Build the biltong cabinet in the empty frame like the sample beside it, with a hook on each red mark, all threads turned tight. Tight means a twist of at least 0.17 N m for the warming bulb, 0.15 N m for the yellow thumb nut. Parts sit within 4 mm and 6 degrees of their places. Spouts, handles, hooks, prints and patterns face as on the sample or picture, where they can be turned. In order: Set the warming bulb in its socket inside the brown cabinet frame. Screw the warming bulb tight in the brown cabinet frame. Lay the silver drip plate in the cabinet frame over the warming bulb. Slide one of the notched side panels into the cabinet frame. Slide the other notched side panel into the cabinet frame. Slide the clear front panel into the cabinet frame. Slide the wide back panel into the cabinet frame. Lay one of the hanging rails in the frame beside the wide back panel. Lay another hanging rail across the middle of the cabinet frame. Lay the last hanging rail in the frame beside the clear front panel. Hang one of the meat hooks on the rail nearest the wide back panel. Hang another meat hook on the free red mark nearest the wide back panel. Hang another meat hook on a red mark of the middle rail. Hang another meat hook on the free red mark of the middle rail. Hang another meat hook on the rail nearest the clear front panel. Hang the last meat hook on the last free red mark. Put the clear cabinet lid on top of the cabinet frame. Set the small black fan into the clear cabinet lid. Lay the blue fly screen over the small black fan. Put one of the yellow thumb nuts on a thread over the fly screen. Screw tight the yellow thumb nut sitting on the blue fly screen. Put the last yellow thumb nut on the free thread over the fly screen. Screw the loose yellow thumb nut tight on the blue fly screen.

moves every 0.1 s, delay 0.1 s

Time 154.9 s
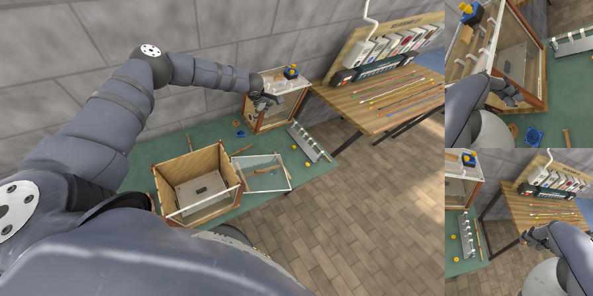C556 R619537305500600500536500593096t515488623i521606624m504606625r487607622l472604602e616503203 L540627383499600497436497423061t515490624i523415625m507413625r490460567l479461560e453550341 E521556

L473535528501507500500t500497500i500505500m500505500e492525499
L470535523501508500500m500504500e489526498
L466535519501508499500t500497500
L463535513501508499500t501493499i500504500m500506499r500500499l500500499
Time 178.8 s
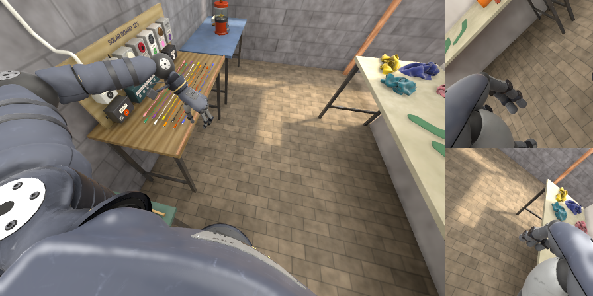C556 R619537305500600500536500593096t515488623i521606624m504606625r487607622l472604602e616503203 L473611355500600499407500536043t515482625i524425626m506424625r490459566l478461559e390552319 E521556

B500500511
B500500518
B500500524
B500500530
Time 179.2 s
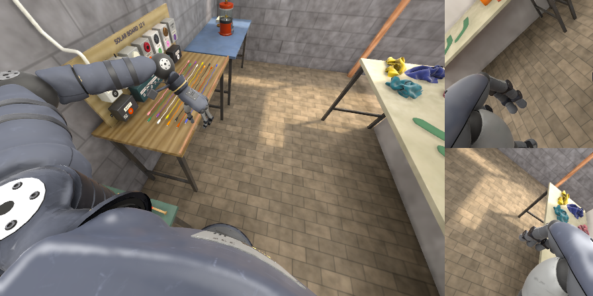C556 R619537305500600500536500593096t515488623i521606624m504606625r487607622l472604602e616503203 L473611356500600500407500536043t515482625i524425626m506424625r490459566l478461559e391552322 E521556

R499500501 B500500535
B500500541
L499499499 B500500546
R499499500 B500500551
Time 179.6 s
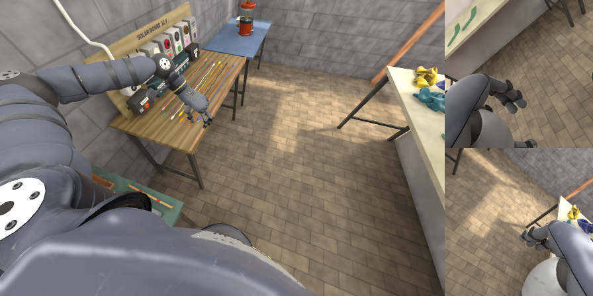C556 R619537306500600500536500593096t515488623i521606624m504606625r487607622l472604602e616503201 L473611356500600500407500536043t515482625i524425626m506424625r490459566l478461559e392552322 E521556

R499500501 L499500500 B500500556
B500500561
R499500501 B499500565
L499500500 B499501569
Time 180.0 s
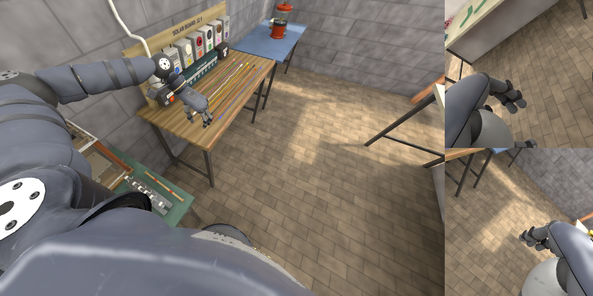C556 R619537306500600500536500593096t515488623i521606624m504606625r487607622l472604602e615503200 L473611355500600500407500536043t515482625i524425626m506424625r490459566l478461559e392552322 E521556

B500501573
B500501577
B500501579
B500501581
